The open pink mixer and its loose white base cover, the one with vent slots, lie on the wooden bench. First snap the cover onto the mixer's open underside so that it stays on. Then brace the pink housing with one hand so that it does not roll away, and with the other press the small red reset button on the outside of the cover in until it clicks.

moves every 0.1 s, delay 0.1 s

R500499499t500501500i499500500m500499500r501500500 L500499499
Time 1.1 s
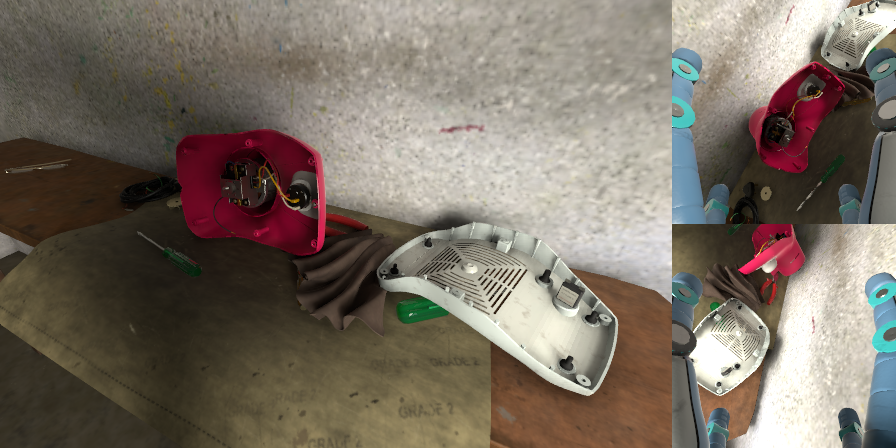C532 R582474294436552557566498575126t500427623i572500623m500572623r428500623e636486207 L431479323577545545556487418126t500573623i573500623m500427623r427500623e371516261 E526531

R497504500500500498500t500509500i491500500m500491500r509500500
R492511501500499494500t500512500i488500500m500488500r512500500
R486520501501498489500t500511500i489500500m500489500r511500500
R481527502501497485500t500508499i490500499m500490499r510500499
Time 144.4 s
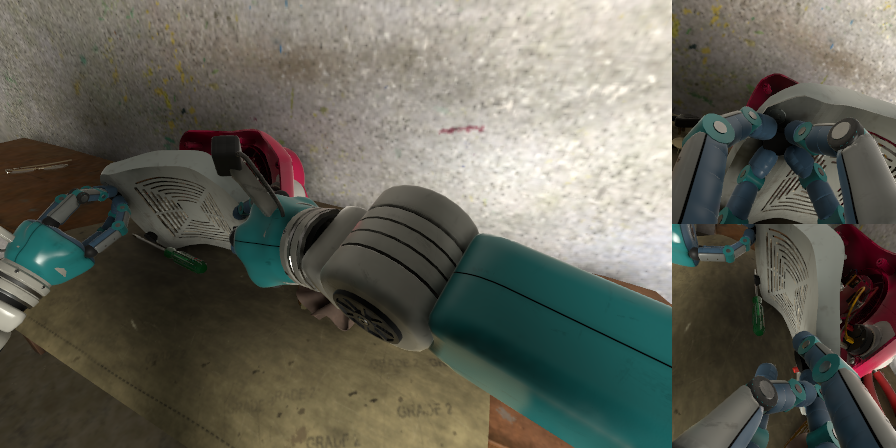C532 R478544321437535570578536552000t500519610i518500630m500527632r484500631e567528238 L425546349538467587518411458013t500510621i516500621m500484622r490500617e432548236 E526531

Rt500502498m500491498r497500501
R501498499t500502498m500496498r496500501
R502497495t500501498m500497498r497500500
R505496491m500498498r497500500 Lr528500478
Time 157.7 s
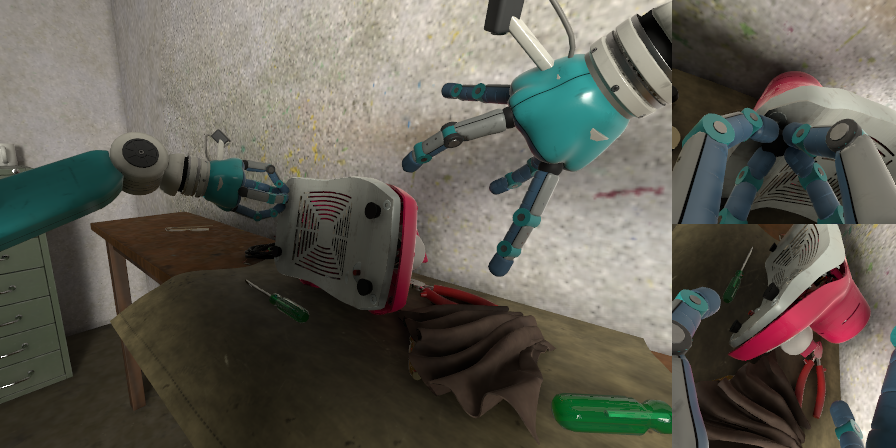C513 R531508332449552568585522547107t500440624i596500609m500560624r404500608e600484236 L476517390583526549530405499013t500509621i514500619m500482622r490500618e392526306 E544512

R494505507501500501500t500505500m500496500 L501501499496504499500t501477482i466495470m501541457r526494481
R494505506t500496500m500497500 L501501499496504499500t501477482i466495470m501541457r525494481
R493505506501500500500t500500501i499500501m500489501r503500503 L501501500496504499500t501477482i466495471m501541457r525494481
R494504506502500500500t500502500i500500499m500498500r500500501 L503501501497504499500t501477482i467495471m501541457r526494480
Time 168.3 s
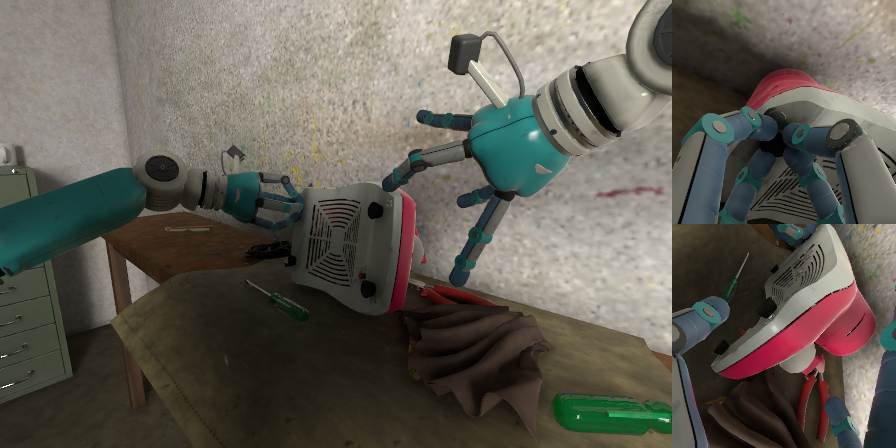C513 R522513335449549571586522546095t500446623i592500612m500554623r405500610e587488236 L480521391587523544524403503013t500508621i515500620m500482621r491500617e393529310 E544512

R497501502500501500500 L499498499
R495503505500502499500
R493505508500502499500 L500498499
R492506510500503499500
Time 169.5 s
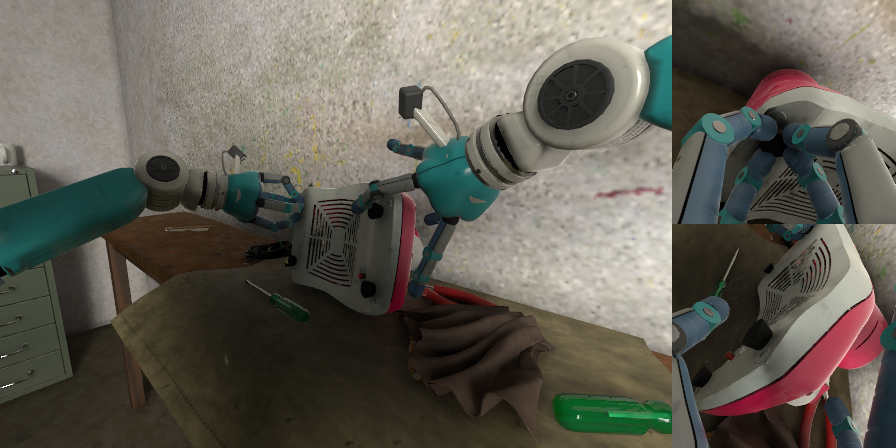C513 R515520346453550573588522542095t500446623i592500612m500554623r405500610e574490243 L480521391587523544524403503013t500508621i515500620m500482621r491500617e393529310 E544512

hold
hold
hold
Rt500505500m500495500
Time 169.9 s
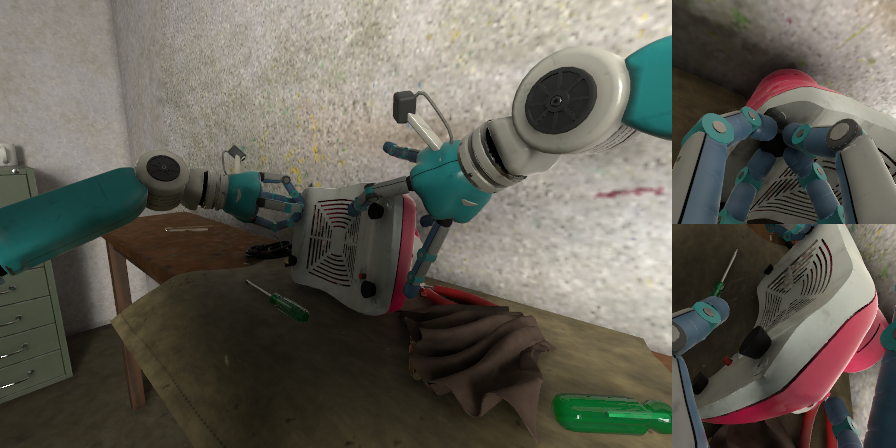C513 R514521347453550573588521542095t500446623i592500612m500554623r405500610e572490244 L480521391587523544524403503013t500508621i515500620m500482621r491500617e393529310 E544512

Lt500475479i465500470r529500474
Rm500495500
Rt500502500m500495500
Rm500495500
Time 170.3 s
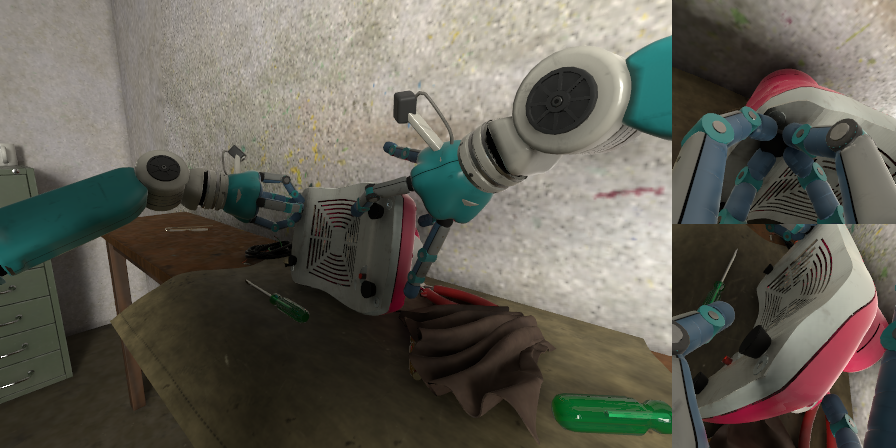C513 R518521349451550571587521544086t500450623i592500612m500550623r405500610e578491247 L482522392586523546524403503013t500508621i516500620m500482621r491500617e397530309 E544512

Rt500502500m500495500
Rt500503500m500495500
Rm500495500
Rt500504500m500495500
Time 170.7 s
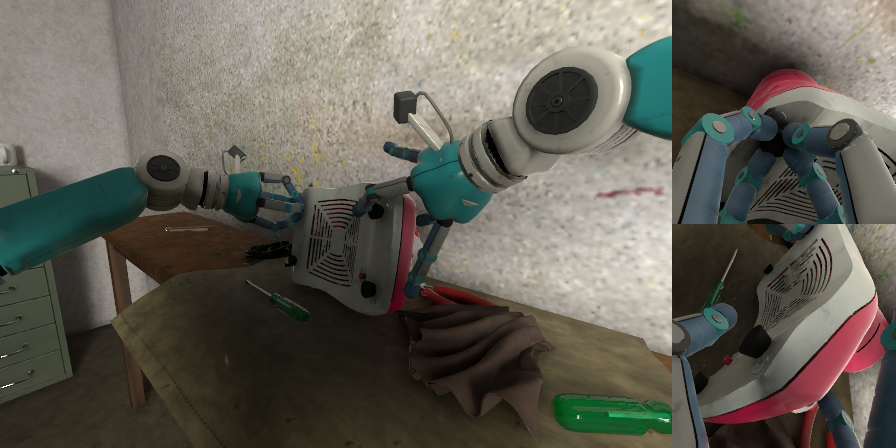C513 R514521347453550573588521542078t500453623i592500612m500544623r405500610e572490244 L480521391587523544524403503013t500508621i516500620m500482621r491500617e393529310 E544512

Rt500505500m500495500
Rt500505500m500495500
Rt500505500m500495500
Rt500505500m500495500
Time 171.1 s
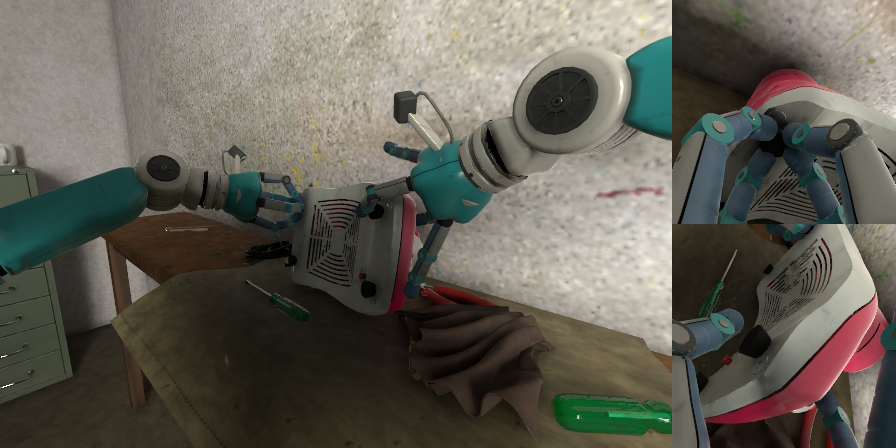C513 R514521347453550573588521542068t500458623i592500612m500539623r405500610e572490244 L480521391587523544524403503013t500508621i516500620m500482621r491500617e393529310 E544512

Rt500505500m500495500
Rt500505500m500495500
Rt500505500m500501500
Rt500501500m500498500
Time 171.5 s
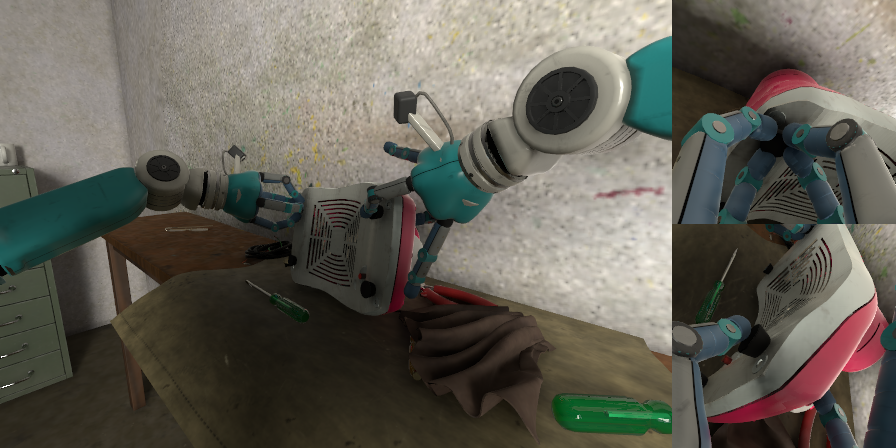C513 R515521347453550573588521542060t500463623i592500612m500536623r405500610e572490244 L480521391587523544524403503013t500508621i516500620m500482621r491500617e393529310 E544512

Rt500504499i503500497m500492498r500500499
R500499500t500507498i499500500m500485496r503500502 Li465499470m500540465r529499473
Ri497500502r506500505
Rt500508498i496500503r506500504
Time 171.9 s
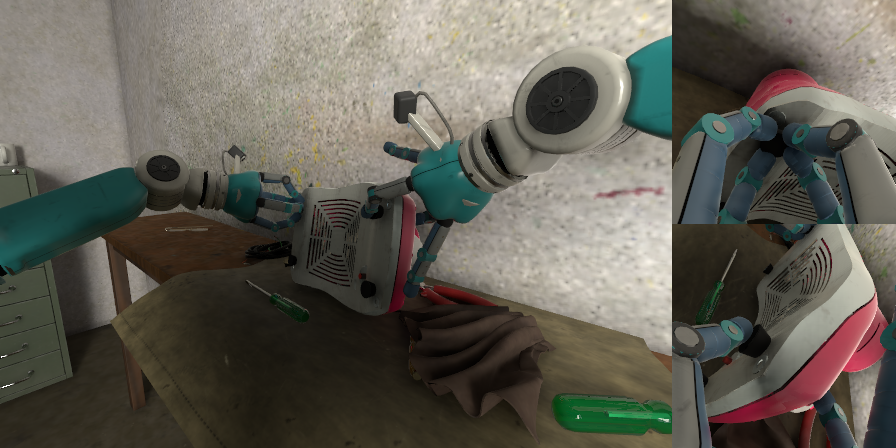C513 R515521347453550573588521542058t500464623i591500613m500535623r407500611e572490244 L480521391587523544524403503013t500508621i516500620m500482621r491500617e393529310 E544512

Ri497500502m500487497r504500503
Ri499500501r503500502
Rt500508498r505500503
Ri501500499r504500503
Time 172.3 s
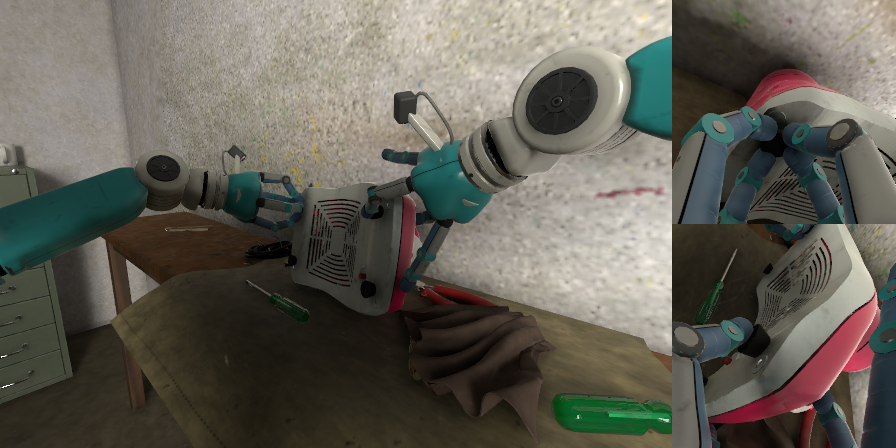C513 R515521347453550573588521542057t500464623i584500618m500534623r414500616e572490244 L480521391587523544524403503013t500508621i516500620m500482621r491500617e393529310 E544512

Rr504500502
Rr503500502
Ri497500501r501500501
Ri496500502r503500502
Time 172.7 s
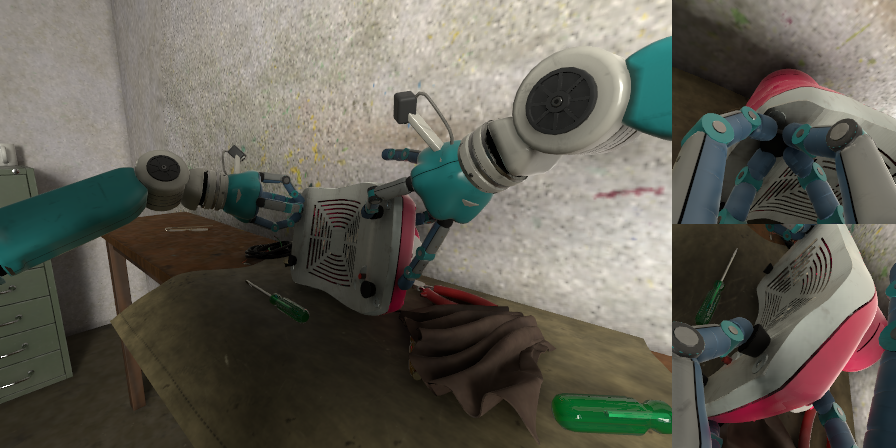C513 R518521349451550571587521544057t500464623i585500617m500534623r416500618e578491247 L482522392586523546524403503013t500508620i516500620m500482621r491500617e397530309 E544512

Ri495500503r502500501
Ri494500503r499500500
Rr501500500
Ri497500501
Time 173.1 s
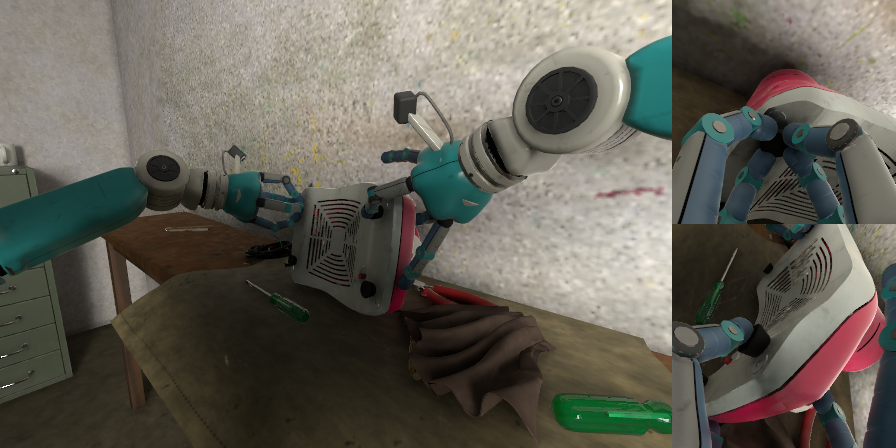C513 R518521349451550571587521544057t500464623i579500621m500534623r415500618e578491247 L482522392586523546524403503013t500508620i516500620m500482621r491500617e397530309 E544512

Ri497500501r501500500
Rr499500499
hold
hold
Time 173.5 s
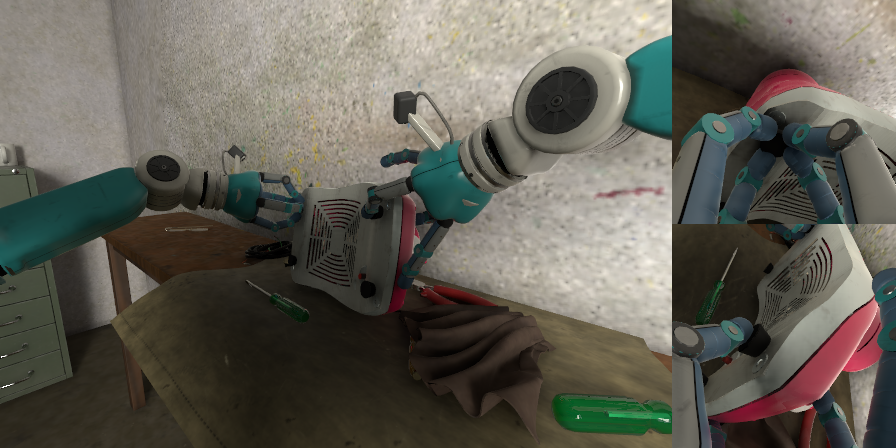C513 R518521349451550571587521544057t500464623i576500622m500534623r417500619e578491247 L482522392586523546524403503013t500508621i516500620m500482621r491500617e397530309 E544512

R500498500501500500500 Li465499471r530499473
hold
hold
hold
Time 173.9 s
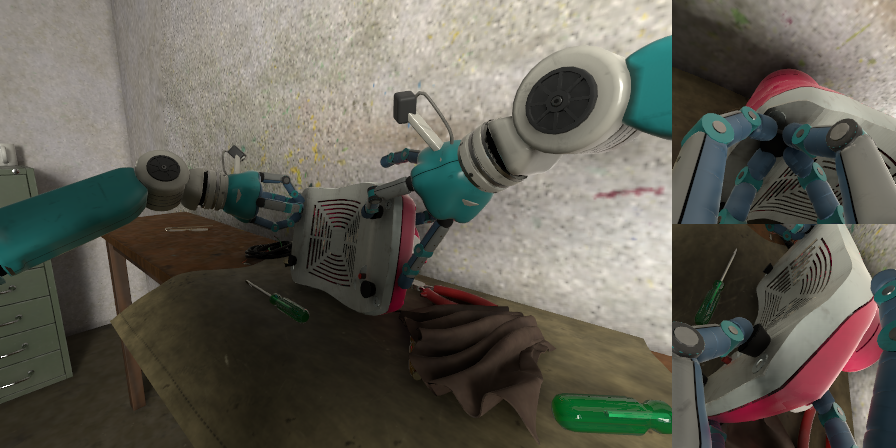C513 R515521347453550573588521542057t500464623i575500622m500534623r417500619e572490244 L480521391587523544524403503013t500508621i516500620m500482621r491500617e393529310 E544512

hold
hold
Li465499470m500540464r530499472
Lt500475480i465499471r530499472
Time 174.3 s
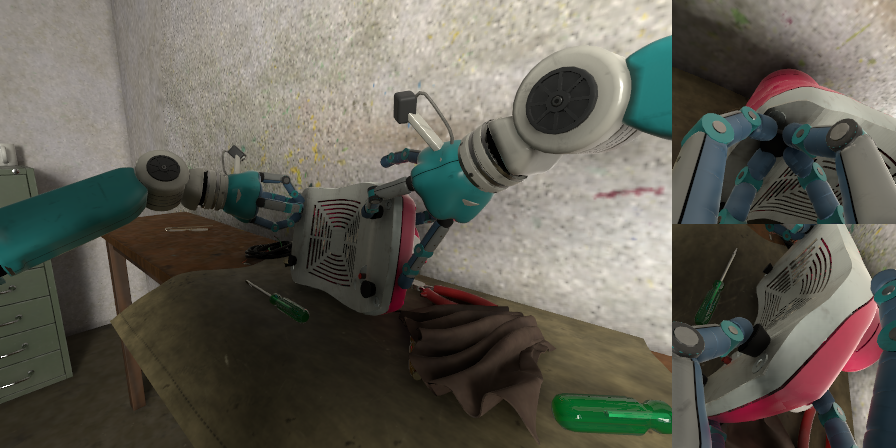C513 R515521347453550573588521542057t500464623i575500622m500534623r417500619e572490244 L480521391587523544524403503013t500508621i516500620m500482621r491500617e393529310 E544512

hold
hold
hold
hold
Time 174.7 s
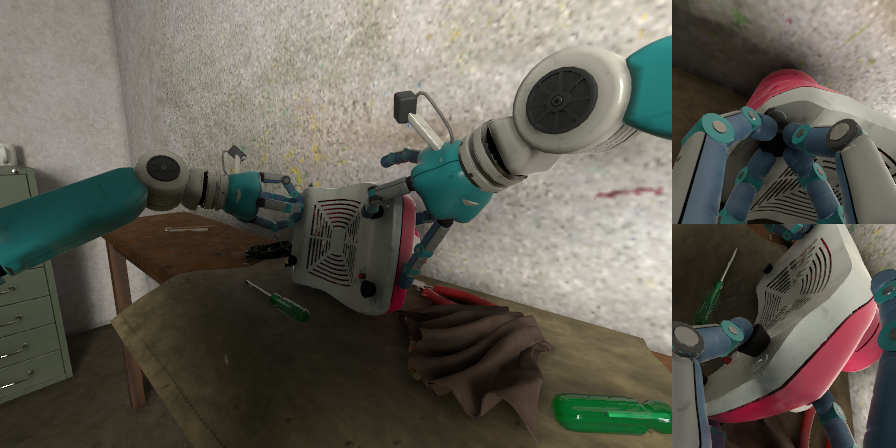C513 R515521347453550573588521542057t500464623i575500622m500534623r417500619e572490244 L480521391587523544524403503013t500508621i516500620m500482621r491500617e393529310 E544512

hold
Rm500488497
hold
Li465499471r530499472
Li465499471r530499472
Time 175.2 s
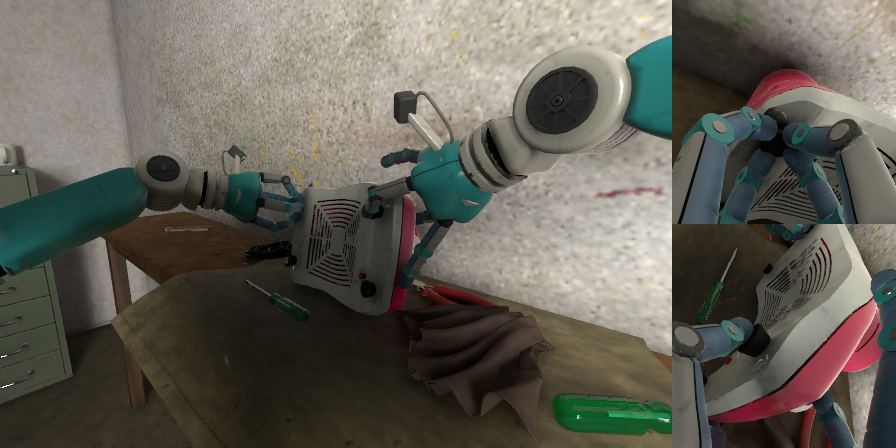C513 R515521347453550573588521542057t500464623i575500622m500534623r417500619e572490244 L480521391587523544524403503013t500508621i516500620m500482621r491500617e393529310 E544512

Li465499471r530499472
Li465499471r530499472
Li465499471r530499472
Li465499471r530499472
Li465499471r530499472
Li465499471r530499472
Li465499471r530499472
Li465499471r530499472
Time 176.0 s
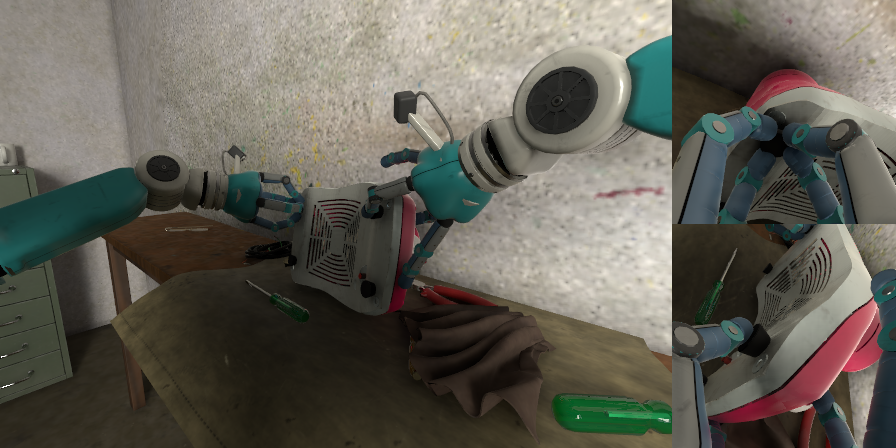C513 R515521347453550573588521542057t500464623i575500622m500534623r417500619e572490244 L480521391587523544524403503013t500508621i516500620m500482621r491500617e393529310 E544512

Li465499472r530499472
Li465499472r530499472
Li465499472r530499472
Li465498472m501540464r530499472
Li465498472m501540464r530499472
Rt500509498 Li465498472m501540464r530499472
Li465498472m501540464r530499472
Li465498472m501540464r530499472
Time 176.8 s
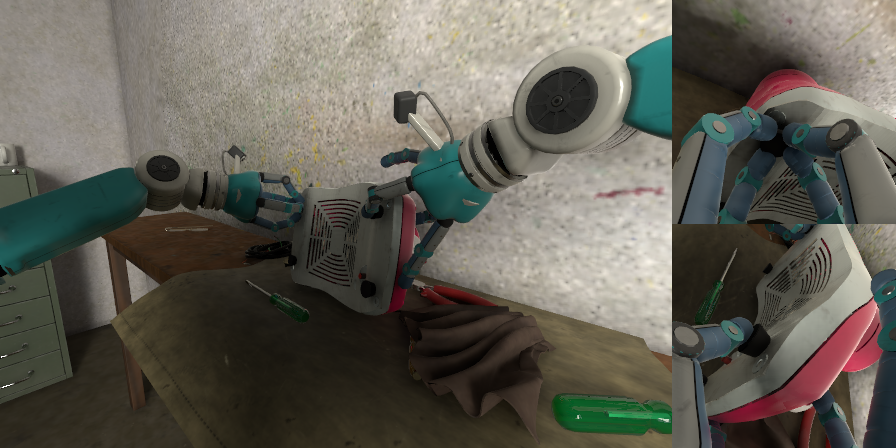C513 R515521347453550573588521542057t500464623i575500622m500534623r417500619e572490244 L480521391587523544524403503013t500508621i516500620m500482621r491500617e393529310 E544512

Li465498472m501540464r530499472
Li465498472m501540464r530499472
Li465498472m501540464r530499472
Li465498472m501540464r530499472
Li465498472m501540464r530499472
Li465498472m501540464r530499472
Li465498472m501540464r530498472
Li465498472m501540464r530498472
Li465498472m501540464r530498472
Li465498472m501540464r530498472
Li465498472m501540464r530498472
Li465498472r530498472
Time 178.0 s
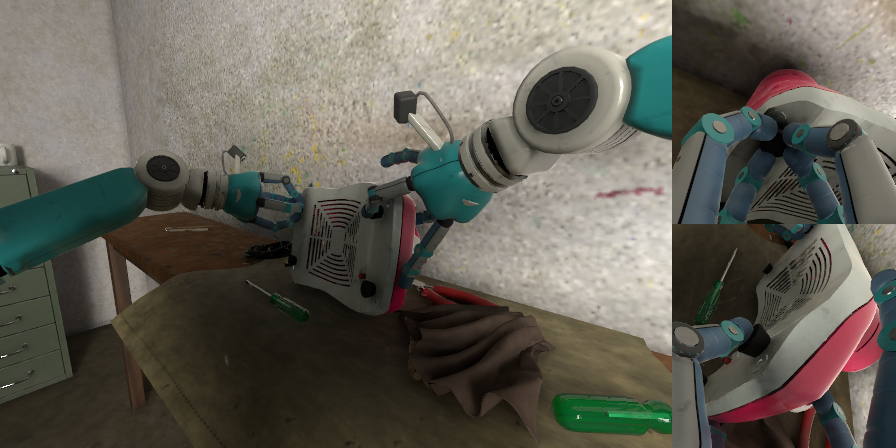C513 R515521347453550573588521542057t500464623i575500622m500534623r417500619e572490244 L480521391587523544524403503013t500508621i516500620m500482621r491500617e393529310 E544512

Li465498472r530498472
Li465498472r530498472
Li465498472r530498472
Li465498472m501540463r530498471
Li465498472m501540463r530498471
Li465498472m501540463r530498471
Li465498472m501540463r530498471
Li465498472m501540463r530498471
Li465498472m501540463r530498471
Li465498472m501540463r530498471
Li465498472m501540463r530498471
Li465498472m501540463r530498471
Li465498472m501540463r530498471
Li465498472m501540463r530498471
Li465498472m501540463r530498471
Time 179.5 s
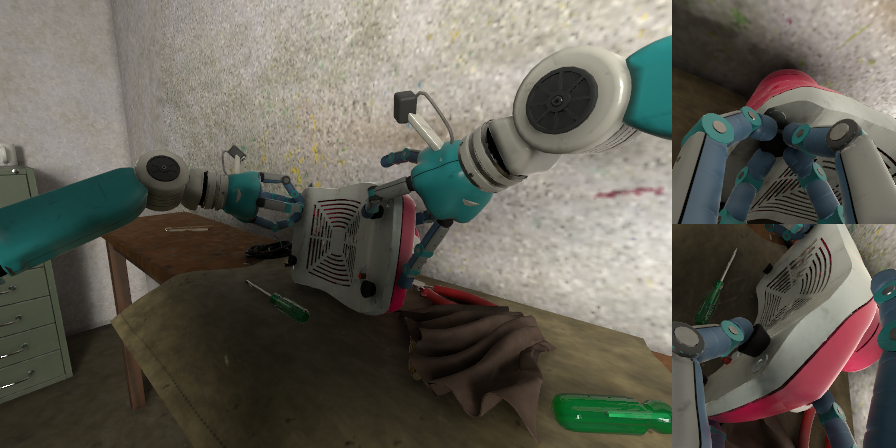C513 R515521347453550573588521542057t500464623i575500622m500534623r417500619e572490244 L480521391587523544524403503013t500508621i516500620m500482621r491500617e393529310 E544512

Li465498472m501540463r530498471
Li465498472m501540463r530498471
Li465498472m501540463r530498471
Li465498472m501540463r530498471
Li465498472m501540463r530498471
Li466498472m501540463r530498471
Li466498472m501540463r530498471
Li466498472m501540463r530498471
Li466498472m501540463r530498471
Li466498473m501540463r530498471
Li466498473m501540463r530498471
Li466498473m501540463r530498471
Li466498473m501540463r530498471
Li466498473m501540463r530498471
Li466498473m501540463r530498471
Li466498473m501540463r530498471
Li466498473m501540463r530498471
Li466498473m501540463r530498471
Li466498473m501540463r530498471
Li466498473m501540463r530498471
Li466498473m501540463r530498471
Li466498473m501540463r530498471
Li466498473m501540463r530498471
Li466498473m501540463r530498471
Li466498473m501540463r530498471
Li466498473m501540463r530498471
Li466498473m501540463r530498471
Li466498473m501540463r530498471
Li466498473m501540463r530498471
Li466498473m501540463r530498471
Li466498473m501540463r530498471
Li466498473m501540463r530498471
Li466498473m501540463r530498471
Li466498473m501540462r530498470
Lt500476480i466498473m501540462r530498470
Li466498473m501540462r530498470
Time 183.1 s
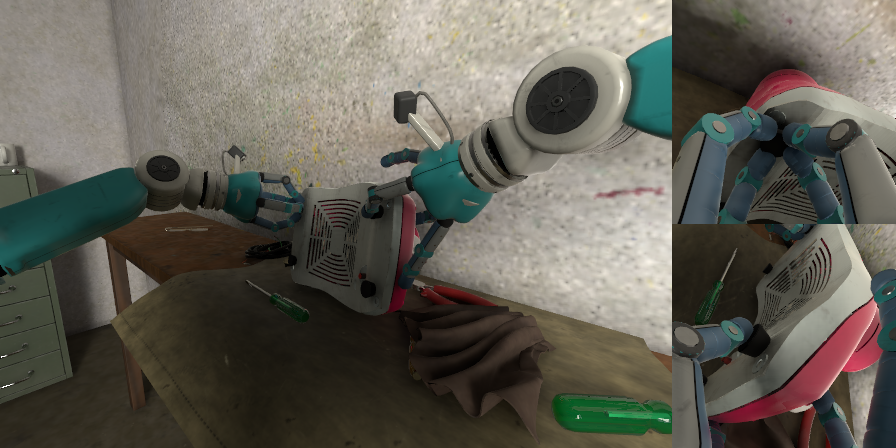C513 R515521347453550573588521542057t500464623i575500622m500534623r416500618e572490244 L480521391587523544524403503013t500508621i516500620m500482621r491500617e393529310 E544512

Li466498473m501540462r530498470
Li466498473m501540462r530498470
Li466498473m501540462r530498470
Li466498473m501540462r530498470
Rm500488498 Li466498473m501540462r530498470
Li466498473m501540462r530498470
Li466498473m501540462r530498470
Rm500488497 Li466497473m501540462r530498470
Li466497473m501540462r530498470
Li466497473m501540462r530498470
Li466497473m501540462r530498470
Lt501477482i467497475m501539464r529498472
R499499499 Li468497476m501539465r529498473
Lt501480485i471497480m501537469r526498476
L500498499t501483488i475497484m501533474r523497481
L500499499t500489493i483498492m501524486r516498489
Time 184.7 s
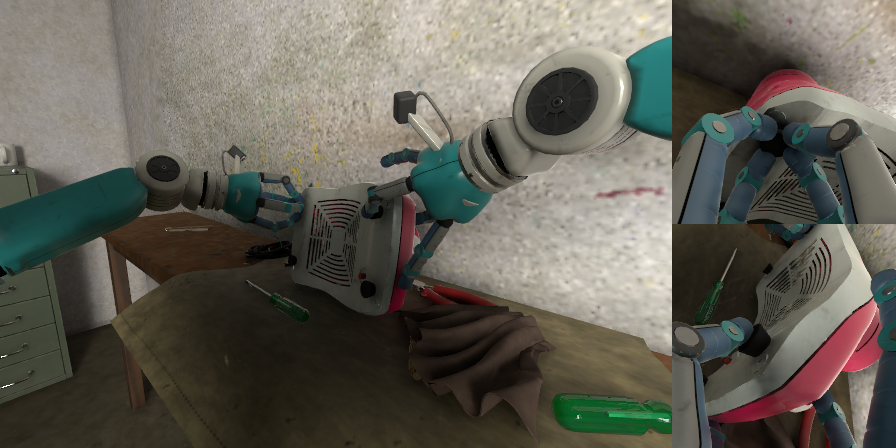C513 R515521347453550573588521542057t500464623i575500622m500534623r416500618e573490244 L480521391587522544524403503013t500509621i516500621m500482621r491500617e393529310 E544512

Lt500497499i495499499m500507498r504499498
Lt500501500i501500500m500499500r499500500
hold
Lt500499499i499500499m500501499
Lt500500499i500500499m500500499r499500500
Lt500501499r498500501
hold
Lt500503499i502500500m500499500r495500501
L500499499t500502500
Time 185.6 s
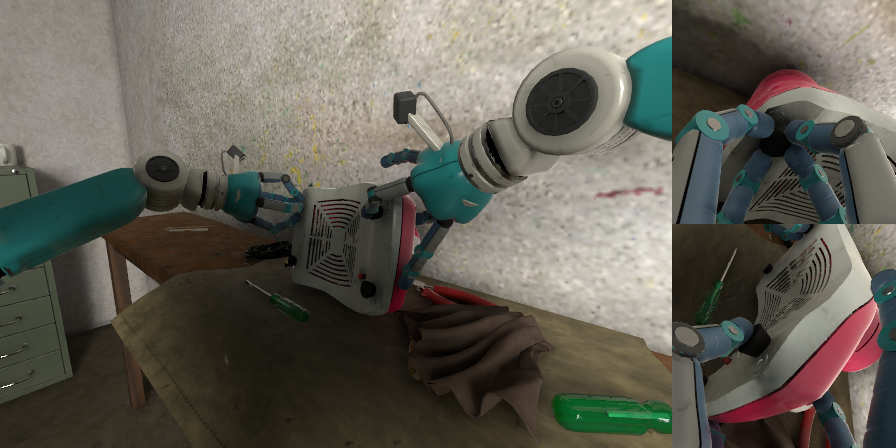C513 R518521349451550572587521544057t500464623i575500622m500534623r416500618e578491247 L482522392586522546524403503019t500512621i518500621m500479621r489500617e397530309 E544512

L499498499t500502500i503500500m500498500r495500501
L498498499i503500501r499500501
L497498499t500506501i504500501m500496501r499500502
L497498498t500508502i502500502r496500503
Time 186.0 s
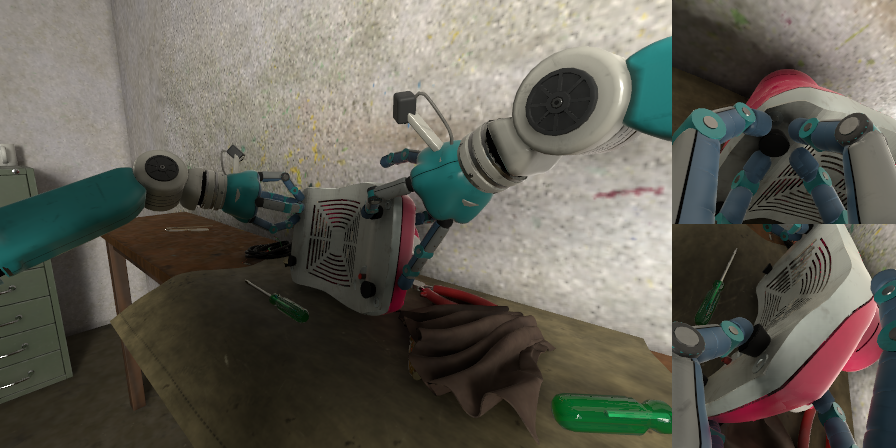C513 R518521349451550572587521544057t500464623i575500622m500534623r416500618e578491247 L482522392586522546524403503023t500514621i521500621m500477621r485500618e397530308 E544512

L497498498m500498501r494500503
L498499499t500505501m500501501r494500503
Lt500503501i500500501m500502501r495500503
hold
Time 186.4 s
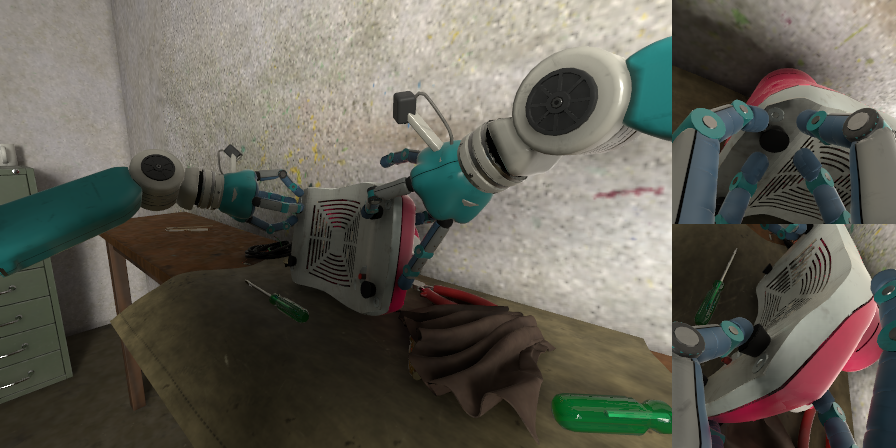C513 R518521349451550572587521544057t500464623i575500622m500534623r416500618e578491247 L481522392586523546524403503033t500522622i523500623m500475623r480500622e396530308 E544512

Lr498500501
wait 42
Rm500487497
hold
hold
hold
hold
hold
hold
hold
hold
hold
hold
hold
hold
L496497498
L491496495
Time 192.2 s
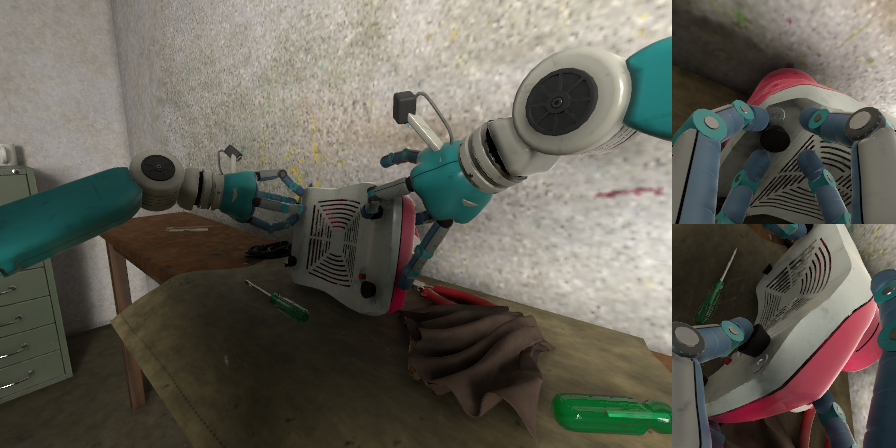C513 R518521349451550572587521544057t500464623i575500622m500534623r416500618e578491247 L480521391586523546524403504033t500523623i523500623m500477623r477500623e396530308 E544512

L488495493
L487496490
L494500477
L502506463
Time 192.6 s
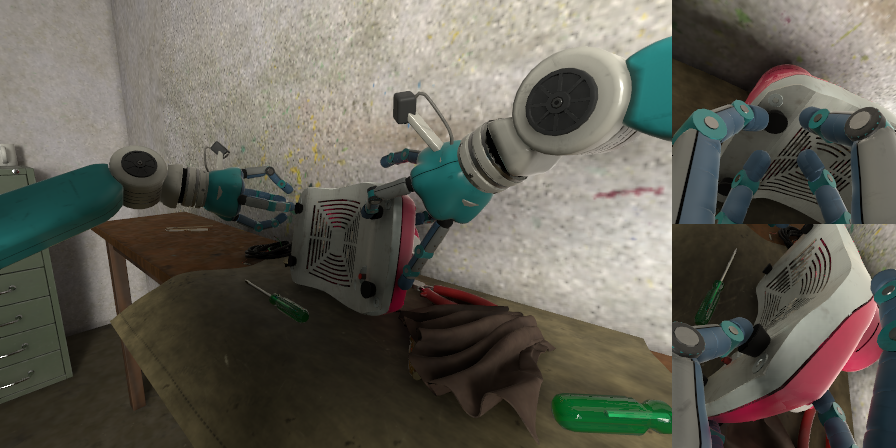C513 R518521349451550572587521544057t500464623i575500622m500534623r416500618e578491247 L476521385586523546524403504033t500523623i523500623m500477623r477500623e392530302 E544512

Rt500508498 L508509458500502499500
L512510459500504499500
L515510460499506499500
L517510461499507498500
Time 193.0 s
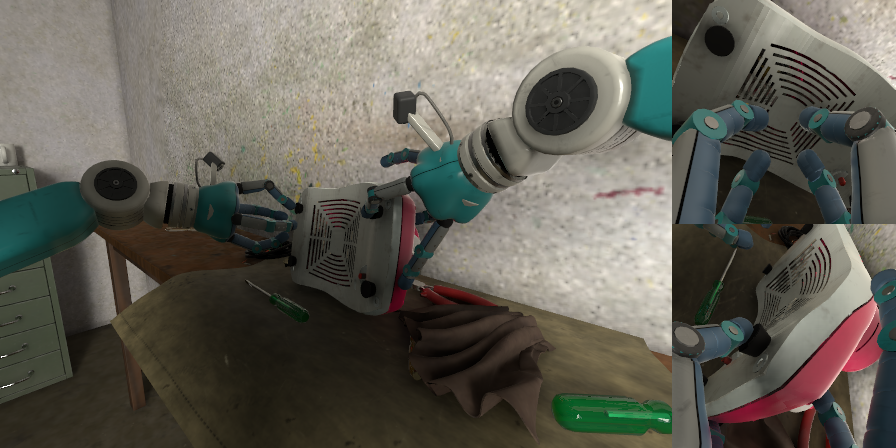C513 R518521349451550572587521544057t500464623i575500622m500534623r416500618e578491247 L481526370588522543523403503033t500523623i523500623m500477623r477500623e389532293 E544512

L517511461499508498500e499507483
L516511462499507498500e499506484
L514509467499506498500
L511506474500505498500
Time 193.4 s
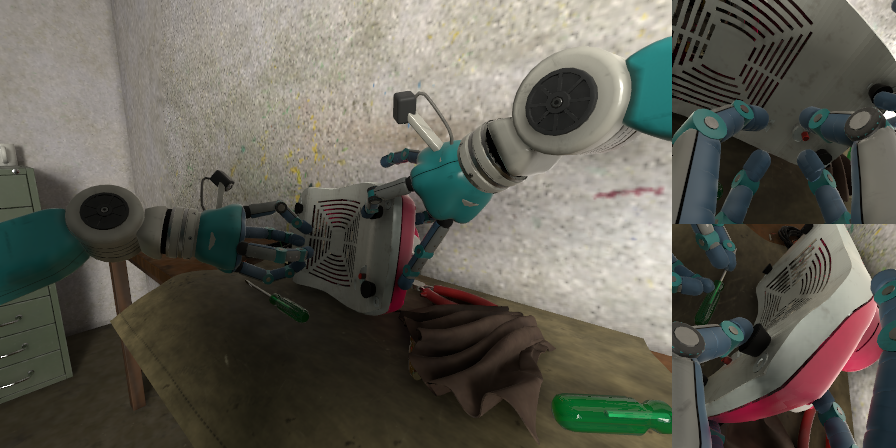C513 R518521349451550572587521544057t500464623i575500622m500534623r416500618e578491247 L489531353592520533521402502033t500523623i523500623m500477623r477500623e389536285 E544512

L508504481500504499500
L505503487499503500500
L502501493
hold
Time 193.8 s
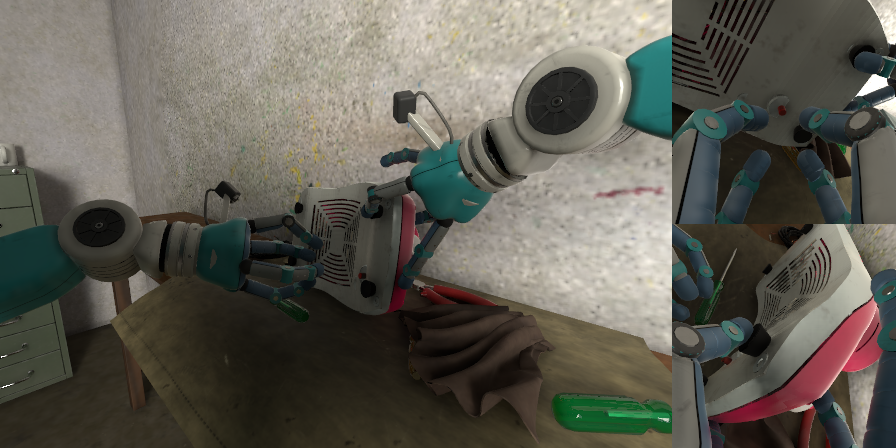C513 R518521349451550572587521544057t500464623i575500622m500534623r416500618e578491247 L492533346594520528520402502033t500523623i523500623m500477623r477500623e389537282 E544512

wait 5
Lt500498500
Lt500488501i498500503m500502503r502500503
Lt500471497i497500506m500504506r499500506
Lt500459489i497500507m500503507r505500506
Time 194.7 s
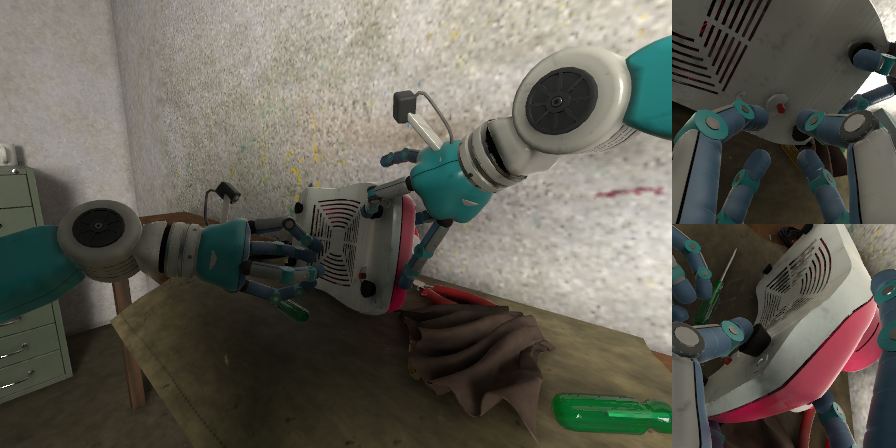C513 R518521349451550572587521544057t500464623i575500622m500534623r416500618e578491247 L492533345594520528520402502022t500512624i523500626m500477626r477500626e389537282 E544512

Lt500463485i495500504m500505504r505500504
Lt500477488r506500502
Lt500491494m500502500
Lt500497498m500504499r504500499
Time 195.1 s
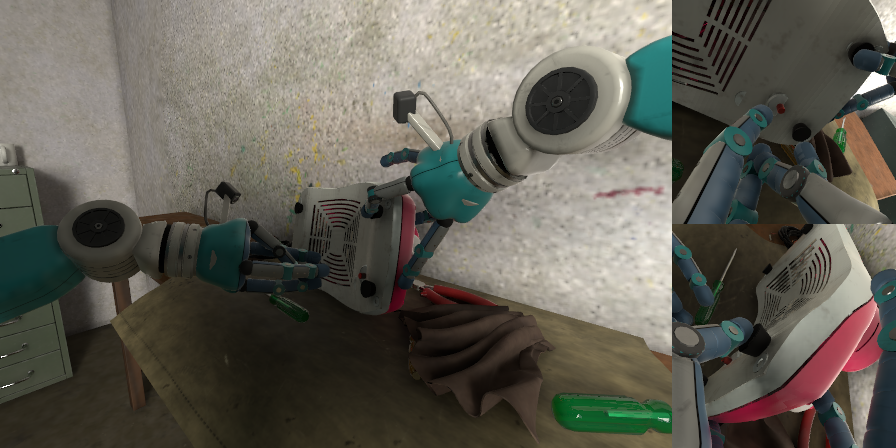C513 R518521349451550572587521544057t500464623i575500622m500534623r416500618e578491247 L492533345594520528520402502000t500481614i519500630m500476631r480500631e389537282 E544512

Lt500501501i496500495m500514492r510500492
Lt500510505i496500482m500509481r505500481
Lt500514507i499500467m500505466r500500467
Lt500519509i506500466m500501467r492500468
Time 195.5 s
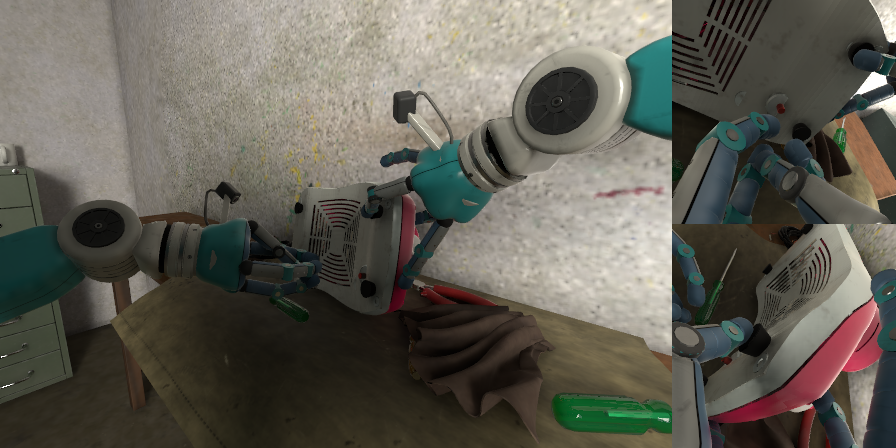C513 R518521349451550572587521544057t500464623i575500622m500534623r416500618e578491247 L492533345594520528520402502000t500483615i511500620m500479625r491500619e389537282 E544512

Lt500515507m500505473r490500479
Lt500508503m500500485
Lt500503501r496500496
Lm500498497
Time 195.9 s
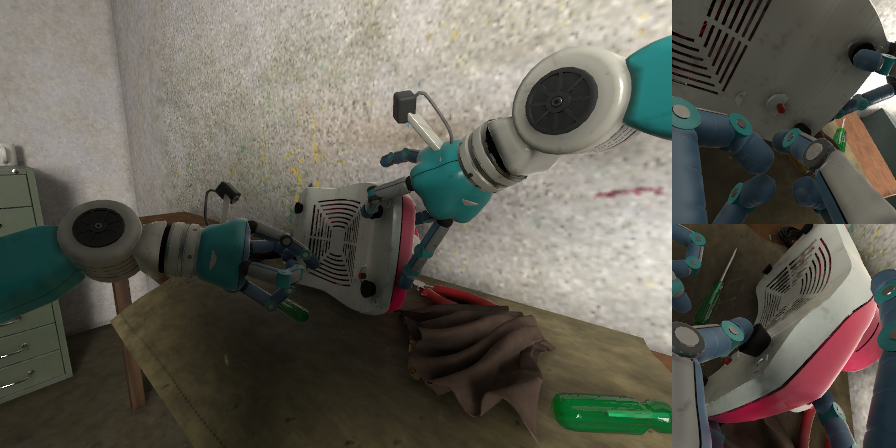C513 R518521349451550572587521544057t500464623i575500622m500534623r416500618e578491247 L492533345594520528520402502003t500499622i518500591m500482593r482500592e389537282 E544512

Lt500501501m500499498r499500499
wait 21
Rm500487496
hold
hold
hold
hold
hold
hold
hold
hold
L502500500
L505501500
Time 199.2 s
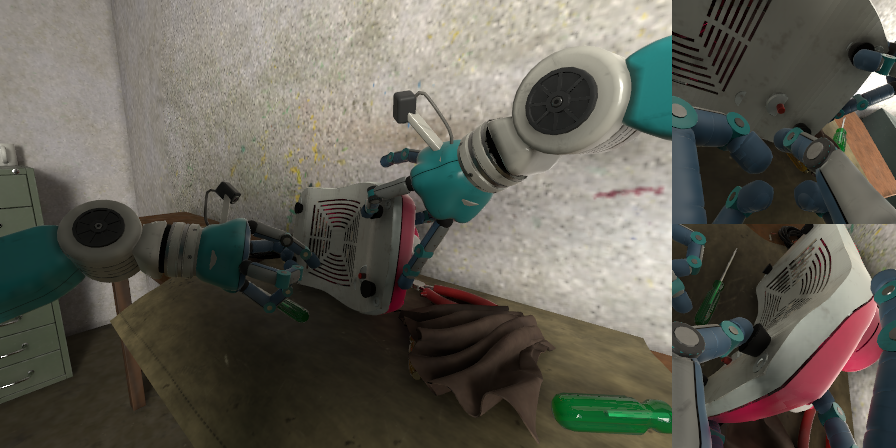C513 R518521349451550572587521544057t500464623i575500622m500534623r416500618e578491247 L492533345594520528520402502006t500500623i519500591m500481591r481500591e389537282 E544512

L508501500
L510501500
L511502500501501500500
L510502500
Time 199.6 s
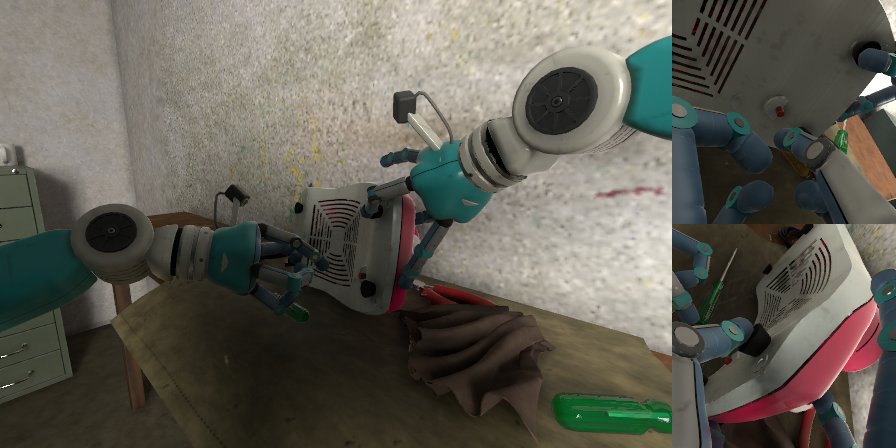C513 R518521349451550572587521544057t500464623i575500622m500534623r416500618e578491247 L495534346594520528520402502006t500500623i519500591m500481591r481500591e391539283 E544512

L508501500
L506501499
L505500500
L503500500
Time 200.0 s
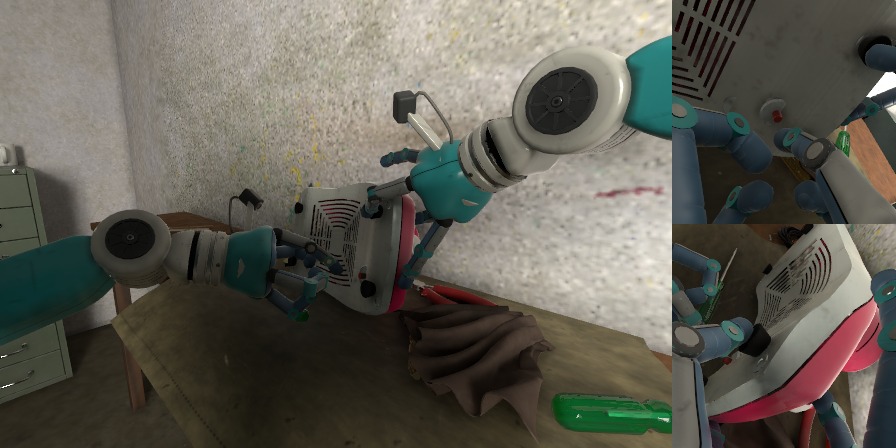C513 R518521349451550572587521545057t500464623i575500622m500534623r416500618e578491247 L499536346594520527520402501006t500500623i519500591m500481591r481500591e394541285 E544512

hold
hold
hold
hold
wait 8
